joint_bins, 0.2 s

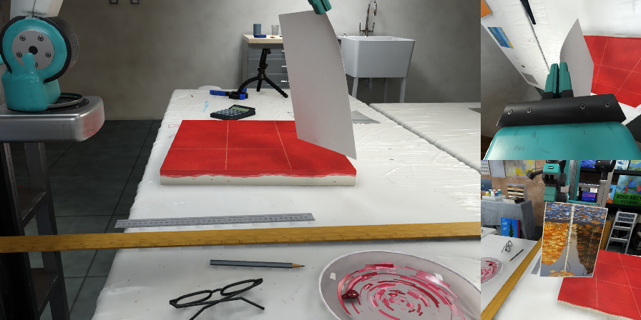R joints -6 12 103 5 35 -86, 726 -64 393, 50 -1 -87, -87 2 -50, 2. Torso joints 662. Camera 511 -900 389, 8 94 -33, 100 -8 1

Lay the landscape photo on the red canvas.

93 131 125 151 130 147 0 128
